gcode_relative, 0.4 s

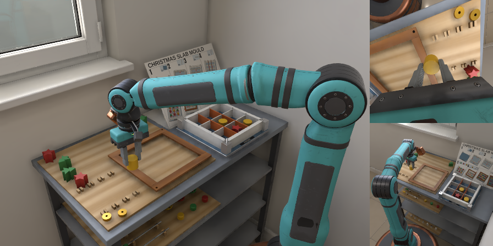R 592 13 111, 0 1 -100, 47 88 1, 37. Camera 114 744 753, 32 -80 -51, -93 -38 1

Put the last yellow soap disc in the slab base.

G91 G1 X-21.3 Y-111.5 Z9.7 A0.0 B-0.2 C-16.6 S26.8
